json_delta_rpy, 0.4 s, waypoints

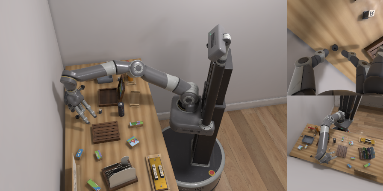R 744 220 59, 0 0 -100, -90 44 0, 40, tips 0 -32 176, 30 125 157, 0 30 178, -30 122 160. Base. Camera 176 1389 1433, 9 -70 -71, -99 -14 1

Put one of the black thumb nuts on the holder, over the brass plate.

{"arm": {"position": {"x": 0.1, "y": 0.3, "z": -25.8}, "grip": 0.20, "thumb": {"thumb_x": 0.0, "thumb_y": 5.6, "thumb_z": -1.0}, "index": {"index_x": 0.0, "index_y": -0.6, "index_z": 0.1}, "middle": {"middle_x": 0.0, "middle_y": -6.0, "middle_z": -1.0}, "ring": {"ring_x": 0.0, "ring_y": 2.0, "ring_z": -2.0}}}
